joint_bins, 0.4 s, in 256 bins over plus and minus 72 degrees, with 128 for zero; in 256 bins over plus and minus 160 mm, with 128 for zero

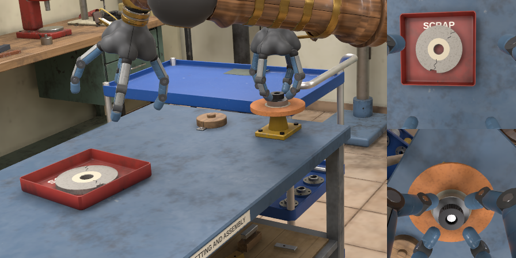R joints 15 94 -91 93 94 -88 -27, 656 80 119, -1 0 -100, -24 97 0, 57, tips 0 -38 179, 38 0 178, 0 38 179, -38 0 179. L joints 83 103 -87 111 -95 77 0, 651 562 215, 31 17 -93, 84 -52 18, 169, tips 0 94 179, 95 0 179, 0 -94 179, -94 0 179. Torso joints 247. Camera -636 1204 585, 80 -52 -31, -57 -82 -8

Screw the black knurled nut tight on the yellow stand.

128 126 129 128 126 127 55 75 128 128 128 128 128 128 128 128 128 128 128 128 128 128 128 128 128 128 128 221 128 128 128 128 128 128 128 128 128 128 128 128 129
